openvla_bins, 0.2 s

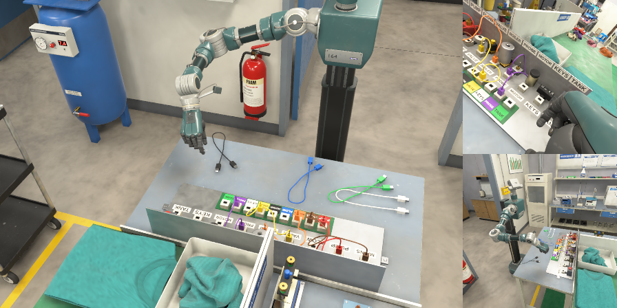R -98 -27 1537, 24 74 63, -10 67 -74, 21, tips 15 21 125, 15 72 125, 6 43 74, -10 40 66, -21 39 59. Base. Camera 2003, -5 -73 -68

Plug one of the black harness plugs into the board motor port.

137 125 147 125 80 105 57 128 128 128 128 128 128 128 128 128 128 128 128 128 128 128 128 128 128
